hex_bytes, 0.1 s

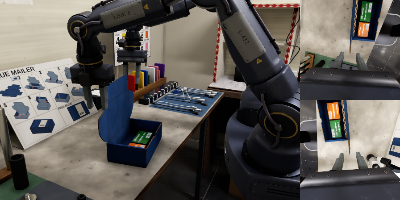R -72 250 964, -2 99 -14, -96 1 27, 36. L -152 250 679, 6 99 13, 96 -2 -27, 36. Base. Camera 469, 0 33 95, 100 -1 0

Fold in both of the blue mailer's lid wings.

8007E58C47DE7FF805AB87FD8178C582B7F8805AC8800800800
